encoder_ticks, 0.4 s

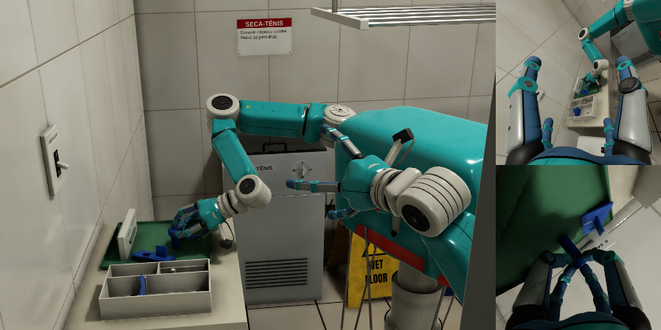R joints 88 59 -100 125 -151 100 -56, 514 -308 55, 74 -48 -47, 41 -23 88, 12, tips 0 -14 122, 17 0 122, 0 12 122, -15 0 122. L joints 52 42 3 107 -62 77 -113, 421 156 333, -1 -99 -14, -100 0 3, 126, tips 0 73 123, 73 0 123, 0 -73 123, -73 0 123. Torso joints 397. Base. Camera 922 776 638, -46 -82 -34, -87 50 -2
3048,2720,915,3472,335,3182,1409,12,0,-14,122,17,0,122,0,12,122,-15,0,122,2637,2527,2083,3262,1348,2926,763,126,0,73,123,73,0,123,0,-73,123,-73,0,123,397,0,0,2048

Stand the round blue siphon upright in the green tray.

3048,2720,915,3472,335,3182,1410,18,0,-17,122,20,0,123,0,15,122,-19,0,123,2637,2527,2083,3262,1348,2926,763,126,0,73,123,73,0,123,0,-73,123,-73,0,123,397,0,0,2048
